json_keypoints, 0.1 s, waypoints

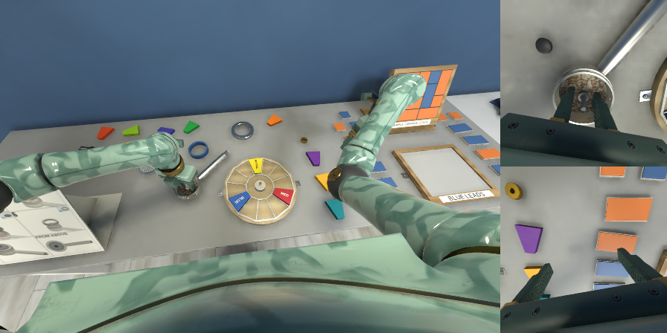R 471 -451 921, 1 0 -100, 29 -96 1, 110. L 406 182 853, 0 -1 -100, -37 -93 1, 30. Base. Camera 122 -9 1395, 52 -7 -85, -12 -99 0
{"right": {"points": [470.5, -450.5, 1040.7, 452.8, -388.6, 920.4, 490.2, -513.1, 921.1]}, "left": {"points": [405.8, 183.1, 973.4, 396.8, 158.8, 853.6, 415.2, 205.5, 853.3]}, "base": [0.0, 0.0, 0.000]}

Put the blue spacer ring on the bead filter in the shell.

{"right": {"points": [470.4, -450.1, 1040.1, 452.6, -388.3, 919.8, 489.9, -512.8, 920.5]}, "left": {"points": [415.7, 182.3, 1023.4, 406.6, 157.6, 903.7, 425.2, 204.2, 903.2]}, "base": [0.1, -0.4, 0.000]}
